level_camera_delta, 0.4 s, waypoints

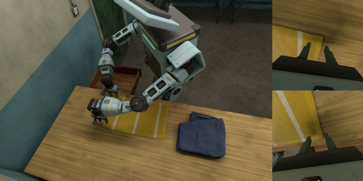R -285 1043 730, 7 100 -2, -95 7 29, 46. L -346 1043 500, 4 100 -7, -96 6 29, 46. Base. Camera 1893, -8 80 59, 100 10 0

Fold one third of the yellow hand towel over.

R501535500500500500500 L501534500500500500500 B500500500
